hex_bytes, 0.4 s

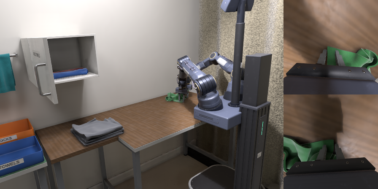R 399 650 2064, -4 100 3, 88 5 -48, 28. L 336 650 1931, -4 100 3, -89 -5 44, 28. Base. Camera 665, -2 28 96, 100 6 0

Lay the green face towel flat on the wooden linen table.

8008058069007FD800D638037FA8186EE810803D5F800800800
